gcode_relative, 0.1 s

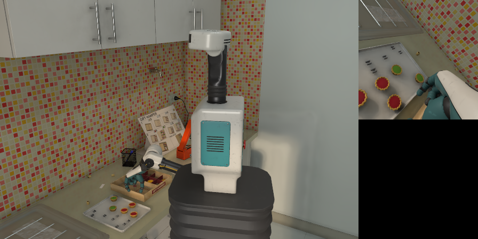R 411 -274 83, -1 -1 -100, 100 0 -1, 30, tips 15 16 124, 15 77 125, 7 43 74, -10 40 66, -21 39 60. Base. Camera -94 1020 860, 20 -94 -29, -98 -20 -2

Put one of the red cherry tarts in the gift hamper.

G91 G1 X2.2 Y3.9 Z-5.7 A-0.1 B0.0 C1.7 S30.0
